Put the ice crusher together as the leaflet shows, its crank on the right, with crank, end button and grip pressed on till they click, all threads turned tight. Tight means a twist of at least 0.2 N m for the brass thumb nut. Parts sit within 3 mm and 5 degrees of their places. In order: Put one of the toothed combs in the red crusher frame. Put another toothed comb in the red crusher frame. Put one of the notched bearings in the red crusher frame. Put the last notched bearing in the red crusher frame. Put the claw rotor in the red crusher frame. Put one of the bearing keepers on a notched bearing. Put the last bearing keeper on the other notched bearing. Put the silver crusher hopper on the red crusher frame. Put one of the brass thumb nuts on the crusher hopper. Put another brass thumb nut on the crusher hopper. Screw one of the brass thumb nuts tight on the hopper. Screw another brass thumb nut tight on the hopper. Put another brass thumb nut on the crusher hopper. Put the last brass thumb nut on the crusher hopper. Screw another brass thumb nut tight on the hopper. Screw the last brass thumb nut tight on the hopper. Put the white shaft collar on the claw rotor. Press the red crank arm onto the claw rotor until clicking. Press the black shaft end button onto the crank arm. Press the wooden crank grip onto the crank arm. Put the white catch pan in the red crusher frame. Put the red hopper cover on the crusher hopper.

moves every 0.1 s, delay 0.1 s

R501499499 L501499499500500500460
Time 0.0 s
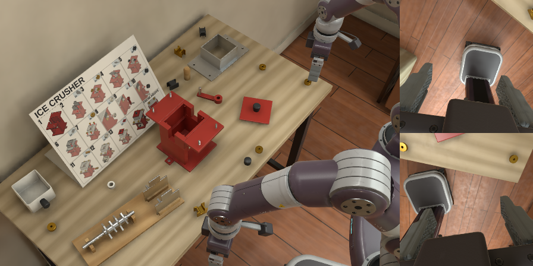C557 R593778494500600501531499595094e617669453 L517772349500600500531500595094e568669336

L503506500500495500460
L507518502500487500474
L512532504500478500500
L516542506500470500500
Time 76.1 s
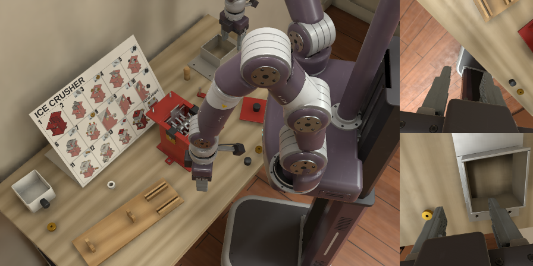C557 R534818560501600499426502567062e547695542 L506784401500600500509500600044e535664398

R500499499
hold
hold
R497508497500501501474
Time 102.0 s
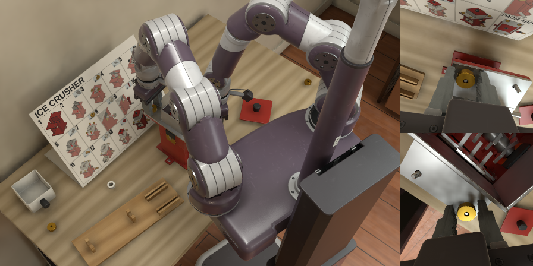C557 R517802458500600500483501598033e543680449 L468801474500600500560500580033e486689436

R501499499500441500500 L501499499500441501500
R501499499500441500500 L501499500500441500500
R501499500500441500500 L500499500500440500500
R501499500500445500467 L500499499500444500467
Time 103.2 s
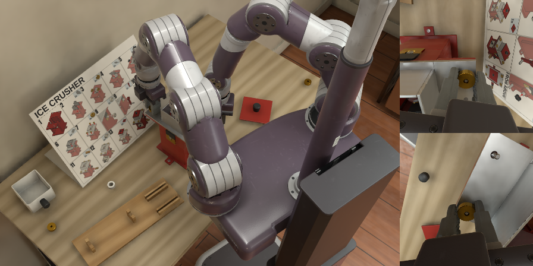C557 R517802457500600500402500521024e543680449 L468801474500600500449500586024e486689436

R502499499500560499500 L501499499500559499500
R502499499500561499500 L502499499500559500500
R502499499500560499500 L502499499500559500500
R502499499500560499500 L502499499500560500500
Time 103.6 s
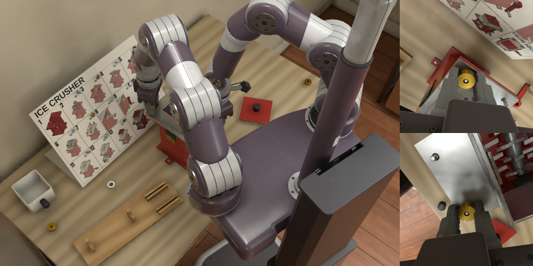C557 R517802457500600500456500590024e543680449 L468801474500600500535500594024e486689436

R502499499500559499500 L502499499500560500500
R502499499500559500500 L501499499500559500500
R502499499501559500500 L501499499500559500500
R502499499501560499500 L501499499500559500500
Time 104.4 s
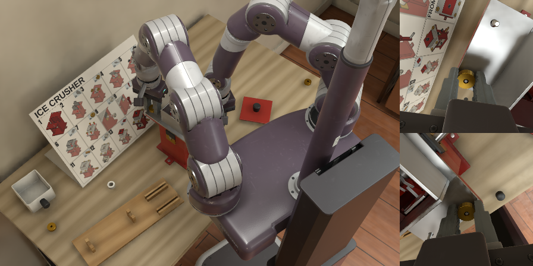C557 R517802458500600500597500523024e543680449 L468801474500600500583500444024e486689436

R502500499500559499500 L501499499500560500500
R502500499501559499500 L501499499500560500500
R502500499501560499500 L501499499499559500500
R502500499500560500500 L501499499499559500500
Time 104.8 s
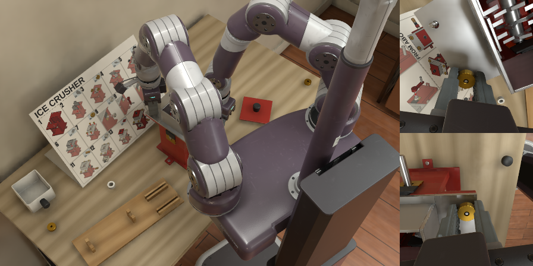C557 R517802457499600500585500447024e543680449 L468801474500600500519500402024e487689436

R502500499500559500500 L501499499500559500500
R502500499500555500500 L501499499500556500500
R502500499500534499500 L501499499500535500500
R502500499500512499500
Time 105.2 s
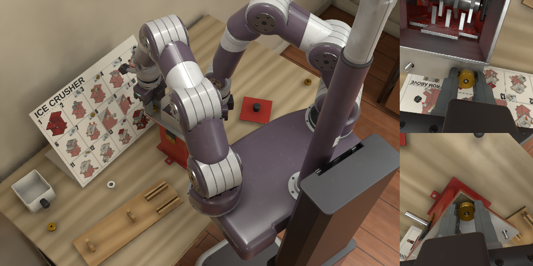C557 R517802457499600500503500400024e543680449 L468801474500600500429500430024e487689436

R502500499500502500500 L501499499500502500500
hold
hold
R502500499500500500510 L501499499500500500510
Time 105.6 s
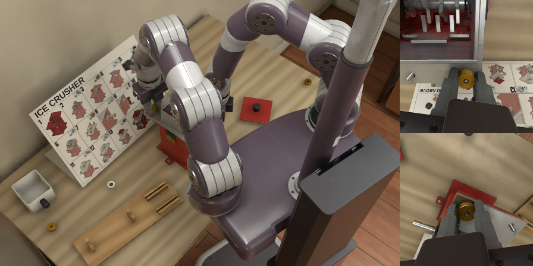C557 R517802457500600500492500400024e543680449 L468801474500600500422500438024e487689436

R502500499500500500509 L501499499500500500509
hold
hold
R500499499500495500500 L501499500500495500500
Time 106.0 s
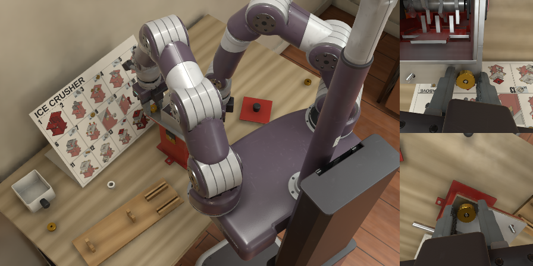C557 R517802457500600500491500400033e543680449 L468801474500600500422500438033e486689436

R500499499500475500500 L501499500500475500500
R501499500500453500500 L501499499500453500500
R501499500500442500500 L501499499500443500500
R501499499500441500500 L501499499500441500500
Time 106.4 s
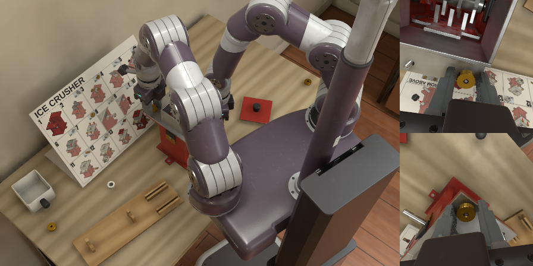C557 R517802457500600500528500404033e543680449 L468801474500600500449500414033e486689436

R501499499499441500500 L501499499500440500500
R501499499499440500500 L501499499500440500500
R500499500499440501500 L501499500499441500500
R500500500499441501500 L501499500499441500500
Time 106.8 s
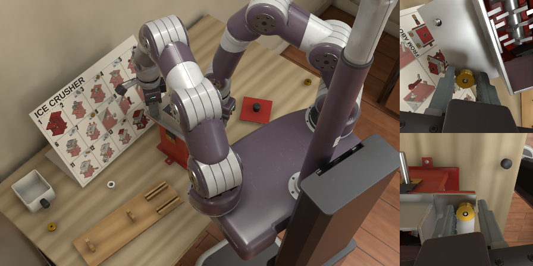C557 R517802457500600500593500462033e543680449 L468801474500600500536500407033e486689436

R501500500500441500500 L501499500500441501500
R501499499500441500500 L501499499500441501500
R501499499500441500500 L501499499500440500500
R501499499500441500500 L501499499500440500500
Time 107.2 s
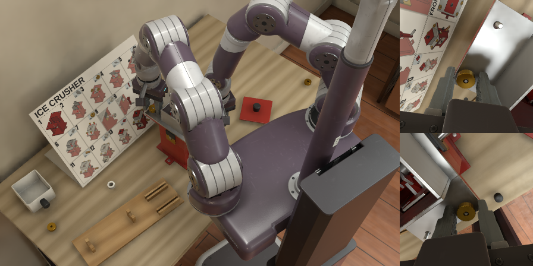C557 R517802457500600500592500539033e543680449 L468801474500600500591500459033e487689436

R500499499499440500500 L501499499500441500500
R500499500499440500500 L501499500500441500500
R501500500500441501500 L501499500500441500500
R501500500500441501500 L501499500500441501500
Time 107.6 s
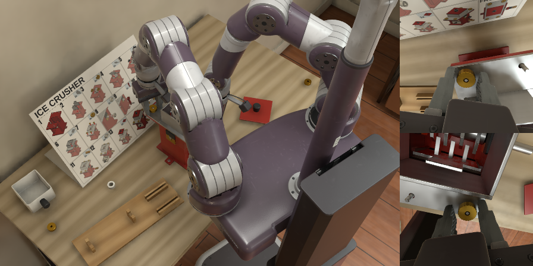C557 R517802457500600500516500599033e543681449 L468801474500600500583500556033e486689436

R501499499500441500500 L501499499501441501500
R501499499500441500500 L501499499501440500500
R501499499500441500500 L501499499500441500500
R501499500500441500500 L501500500500441500500
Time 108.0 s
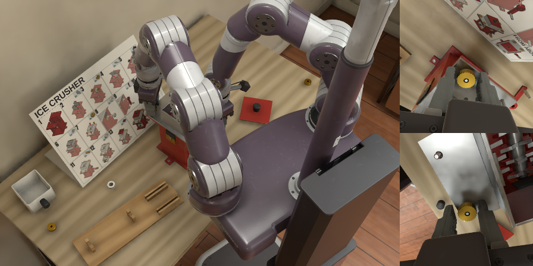C557 R517802457500600500433500574033e543681449 L468801474500600500508500600033e487689435

R500499500500440500500 L501500500500441500500
R500499500499445501467 L501499499500445500467
R501499499499466501500 L501499499500465501500
R501499499500488500500
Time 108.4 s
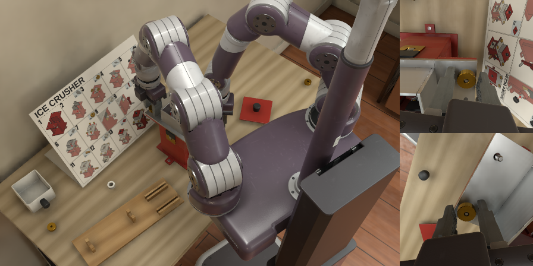C557 R517802457500600500400500496025e543681449 L468801474500600500429500570026e487689435

L501499499
R501499499501504500500 L501499499500505500500
R501500499501525500500 L501499499500525500500
R501500499500548500500 L501499499500547500500
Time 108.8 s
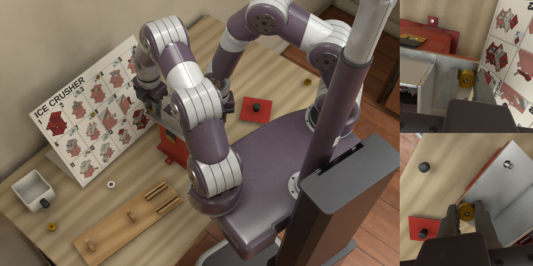C557 R517802457500600500401500487024e543680449 L468801474500600500423500564025e487689436

R501500499500558500500 L501499499500557500500
R501500499500559500500 L501499499500559499500
R501500499500559500500 L501499499500560499500
R501500499500559500500 L501499499500560500500
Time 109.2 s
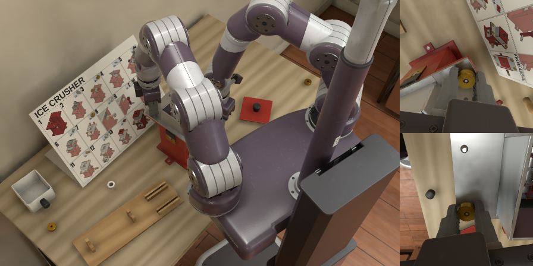C557 R517802457500600500421500562024e543681449 L468802474500600500491500600025e487689435

R501500499500560500500 L501499499500559500500
R501500499501560499500 L501499499500559500500
R501500499500559499500 L501499499500559500500
R501500499500559500500 L501499499500559500500
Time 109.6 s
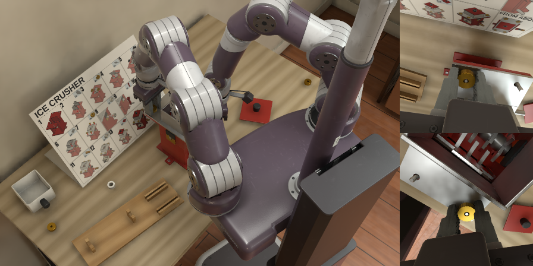C557 R517802457500600500500500600024e543681449 L468802474500600500572500569025e487689435

R501500499500559500500 L501499499500560500500
R501500499501560500500 L501499499500560500500
R501500499501559500500 L501499499500559500500
R501500499500559500500 L501499499500559500500
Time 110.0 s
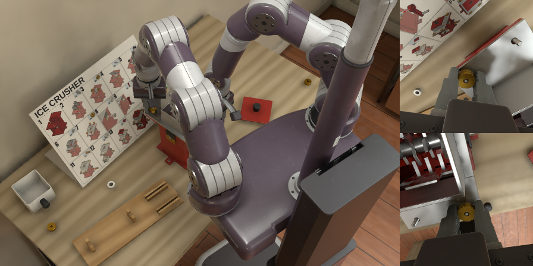C557 R517802458500600500578500563024e543681449 L468802474500600500599500486024e487689435

R501500499500560500500 L501499499500559500500
R501500499501560500500 L502499499500560500500
R501500499501559500500 L502499499500560500500
R501500499500559500500 L502499499499559500500
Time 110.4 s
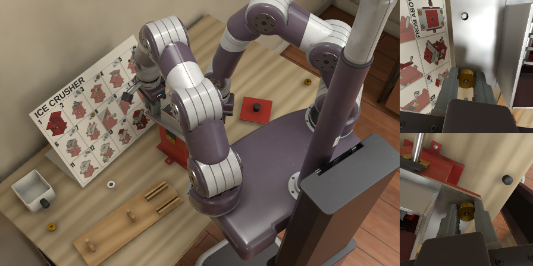C557 R517802458500600500598500478024e543680449 L468802474500600500551500414024e487689435

R501500499500559500500 L502499499499559500500
R501500499500560500500 L502499499500560500500
R501500499500560500500 L502499499500560499500
R501500499500555500500 L502499499499555499500
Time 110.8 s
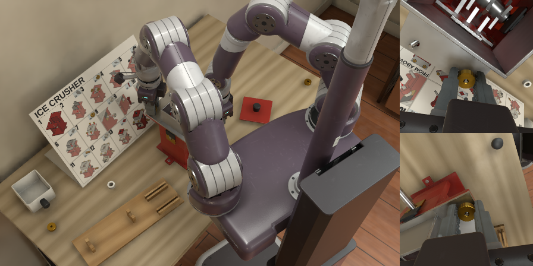C557 R517802458500600500544500410024e543681449 L468802474499600500464500407024e487690435

R501500499500534500500 L501499499500534500500
R501500499500512500500 L501499499500512500500
hold
hold
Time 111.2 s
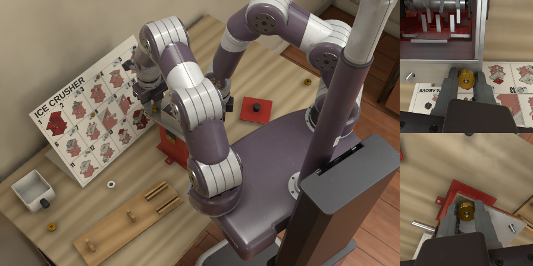C557 R517802457500600500492500400024e543681449 L468802474500600500422500438024e487690435

R501500499500500500510 L501499499500500500510
R501500499500500500509 L501499499500500500509
hold
hold
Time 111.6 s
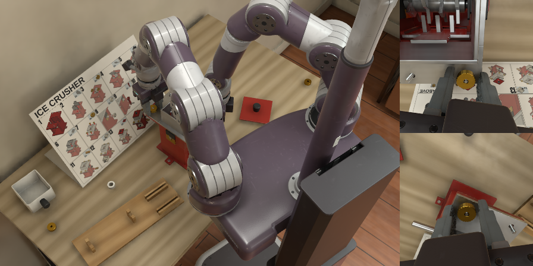C557 R517802457500600500492500400033e543681449 L468802474500600500422500438034e487690435

R500499500500496500500 L501499500500496500500
R501499500500475500500 L501499500500475500500
R501499499500453500500 L501499499500453501500
R501499499500443500500 L501499499500443501500
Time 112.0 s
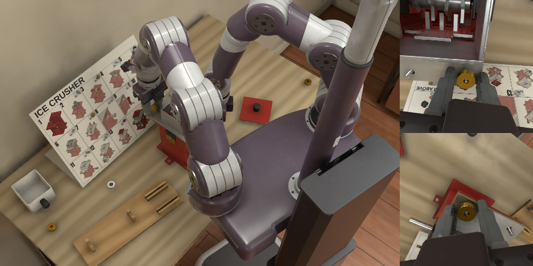C557 R517802457500600500508500400033e543681449 L468802474500600500433500426033e487690435

R501499499500441500500 L501499499500441500500
R501499499499440500500 L501499499500440500500
R500500500499440500500 L501500499500440500500
R500500500499441501500 L501499500500441500500
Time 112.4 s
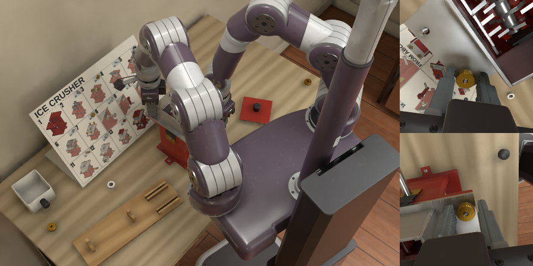C557 R517802457500600500575500434033e543681449 L468802474500600500503500400033e487690435

R501499499500441501500 L501499500500441500500
R501499499500441500500 L501499500500441500500
R501499499500440500500 L501499499500440500500
R501499500499440500500 L501499499500440500500
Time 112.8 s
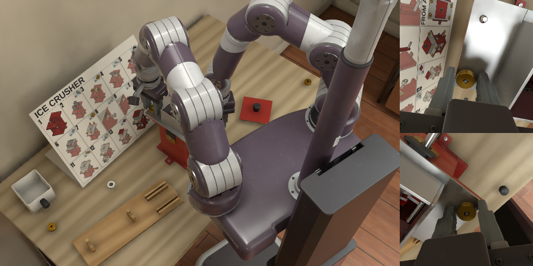C557 R517802457500600500596500528033e543681449 L468802474501600500586500449033e487690435

R501499500499441500500 L501499499500441500500
R501500499500441500500 L501499500500441500500
R501500499500441500500 L501499500500441500500
R501499499500441500500 L501499499500441500500
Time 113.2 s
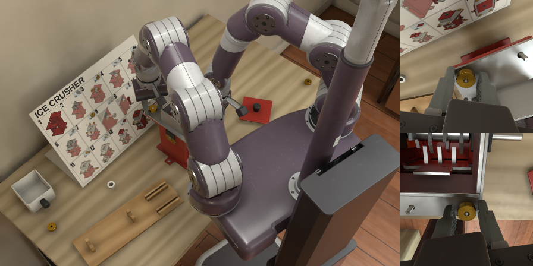C557 R517802457500600500538500593033e543681449 L468802474501600500593499536033e487690435

R501499500500441501500 L501499499500441500500
R501499500499441501500 L501499499500441500500
R501499500499441500500 L501499500500441500500
R501500499500441500500 L501499500500441500500
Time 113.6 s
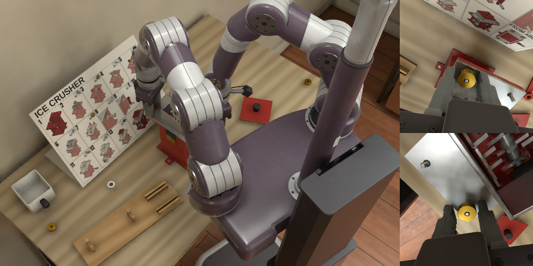C557 R517802457500600500451500587033e543681449 L468802474500600500530500595033e487690435

R501500499500440500500 L501499500500440501500
R501499499500440501500 L501499499500440501500
R501499500500445501467 L501499499500445500467
R501499500500466500500 L501499499500466500500
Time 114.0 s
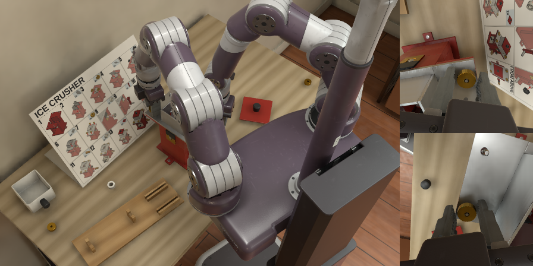C557 R517802457500600500401500516033e543681449 L468802474500600500444500583033e487690435

R500499499500488500500 L501499499500488500500
R501499499
R501499499500504500500 L501499499500504500500
R501499499500525500500 L501499499500525500500
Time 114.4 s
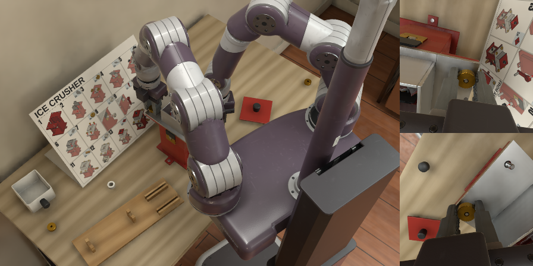C557 R517802457500600500401500485025e543681449 L468802474500600500421500562025e487690435

R501499499501546500500 L501499499500547500500
R501499499501555500500 L501499499500556500500
R501499499500558500500 L501499499500557500500
R501499499500558500500 L501499499500557500500
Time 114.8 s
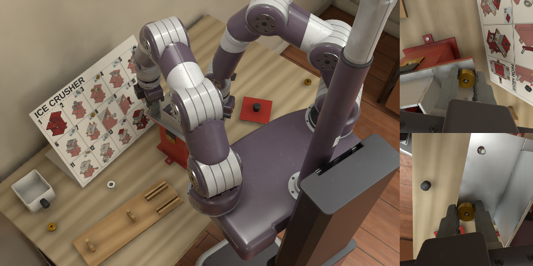C557 R517802457500600500409500541025e543681449 L468802474500600500468500595025e487690435

R501499499500558500500 L501499499500558500500
R501499499500558500500 L501499499500558500500
R501499499500558499500 L501499499500558500500
R501499499500557499500 L501499499500558500500
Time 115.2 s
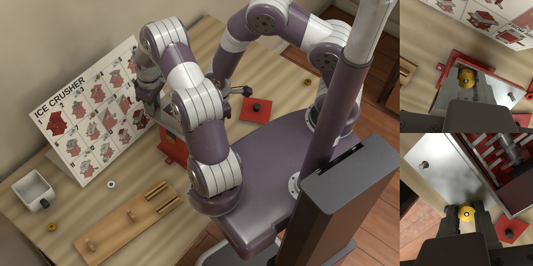C557 R517802457500600500473500596025e543681449 L468802474500600500552500586025e487690435

R501499499500557500500 L501499499500557500500
R501499499501558500500 L501499499499557500500
R501499499501558500500 L501499499499558500500
R501499499501558500500 L501499499500558500500
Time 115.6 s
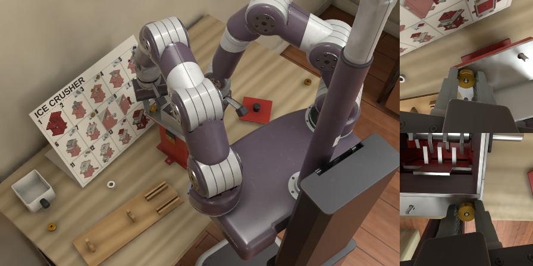C557 R517802457500600500557500582025e543681449 L468802474500600500599500516025e487690435

R501499499500557500500 L501499499500558500500
R501499499500557500500 L502499499500557500500
R501499499500558499500 L502499499500557500500
R501499499501558499500 L502499499499558500500
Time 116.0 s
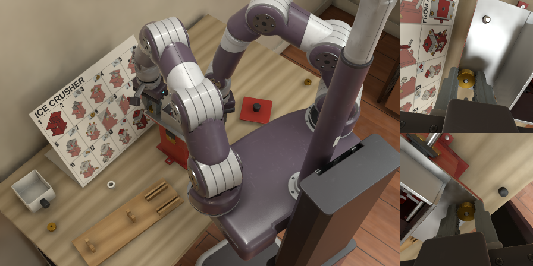C557 R517802458500600500599500510025e543681449 L468802474500600500575500434025e487690435

R501499499501558500500 L502499499499558500500
R501499499500558500500 L502499499500558499500
R501499499500558500500 L501499499500558499500
R501499499501559500500 L501499499500559500500
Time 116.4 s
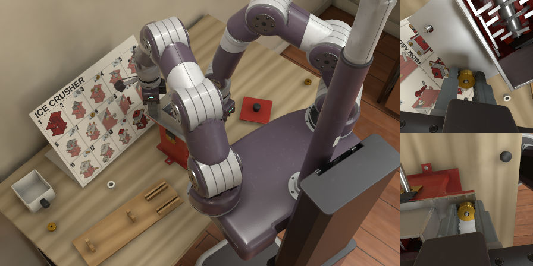C557 R517802457500600500579500439025e543681449 L468802474500600500510500400025e487690435

R501499499501555500500 L501499499500555500500
R501499499500534500500 L501499499500534500500
R502499499500512500500 L500499500500513500500
hold
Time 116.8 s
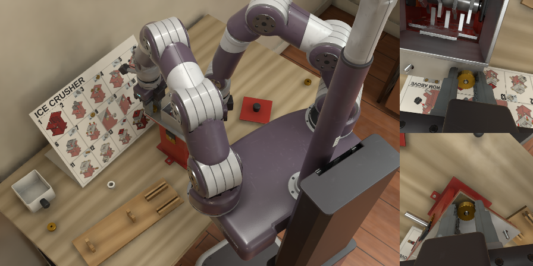C557 R517802457500600500511500401025e543681449 L468802474500600500435500424025e487690435

hold
R502499499500508499500 L501499499500508501500
R502499499500514499500 L501499499500514501500
R501499499500511500500 L501499499500510500500
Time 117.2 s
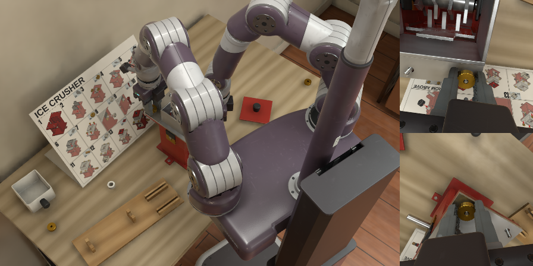C557 R517802458500600500503500400025e543681449 L468802474500600500429500430025e487690435

L501499499500504500500
hold
hold
R501499499500501500511 L501499500500501500511
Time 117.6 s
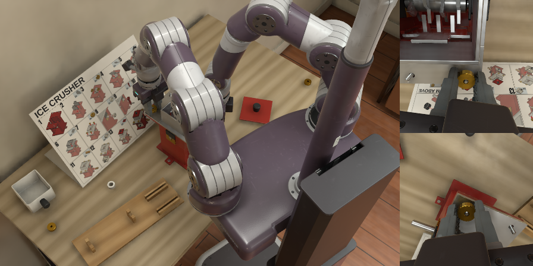C557 R517802457500600500493500400025e543681449 L468802474500600500423499436025e487690435

hold
hold
L501499499
R502493500500499500500 L500493499500497500500
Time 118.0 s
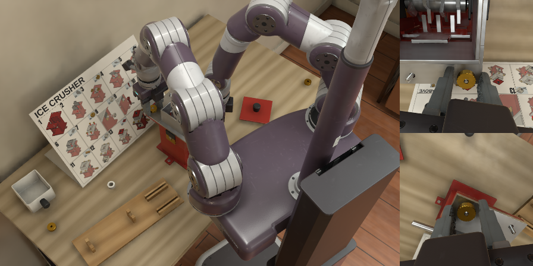C557 R517802457500600500493500400036e543681449 L468802474500600500422500437036e487690435

R505483500500498500500 L500483499500493500500
R514478505500495500526 L497477495500483500526
R528479515500489500500 L491477489500469500500
R539488525499484500500 L484483481500458500500
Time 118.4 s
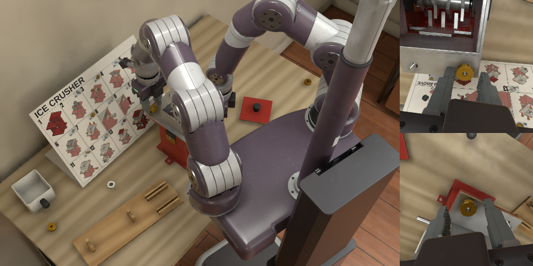C557 R519796458500600500497500400062e548676448 L467796473500600500431500427047e487686432

R544499533499483500500 L477490474500452500500
R545507538500483500500 L472497468499450500500
R545512539501484499500 L468502463499449500500
R545514538501485499500 L466507459499449500500
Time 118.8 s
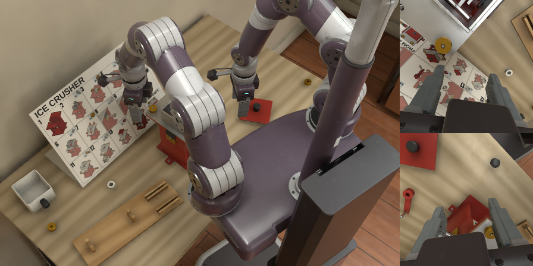C557 R537795472499600499521499402062e559673457 L458791463500600500493500400062e483682425

R545514538501485499500 L465509457499448501500
R545514539501485499500 L464510456499449501500
R546514539501485499500 L463511456499450501500
R545515539501485499500 L463513456499450500500
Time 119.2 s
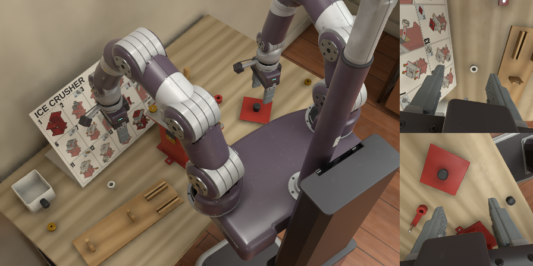C557 R556801489499600499543499410062e568677472 L442795445501600500565500424062e473683417

R545515539501484499500 L464514455499451500500
R545516539501482500500 L464514455499452501500
R545517538501481500500 L464515455499452501500
R544519537501481499500 L464516456499453501500
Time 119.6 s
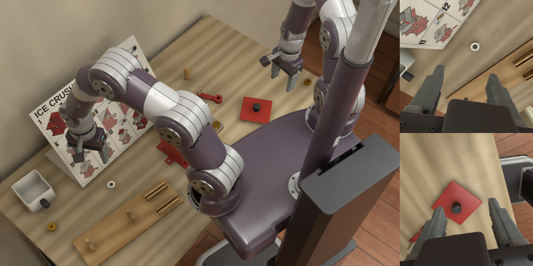C557 R575808506499600499563500423062e581684485 L426801427502600501599498489062e461688407

R544521537501480499500 L464518456498453501500
R541525534501481499500 L465521457498453501500
R537530531501483499500 L467525458499453501500
R531531525501487499500 L470530461499455501500
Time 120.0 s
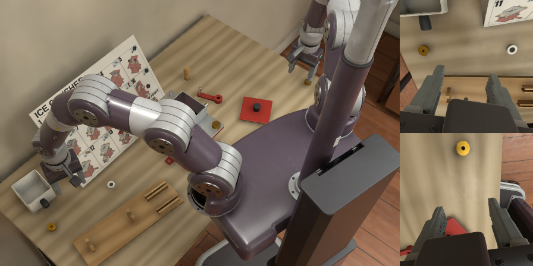C557 R593817522499600498583500444062e593695496 L410809408502600500582499557062e450697397

R523528519501491500500 L474534465499459501500
R514520511501494500500 L480534472499465501500
R506509504 L486531480500473501500
L492522488500483501500
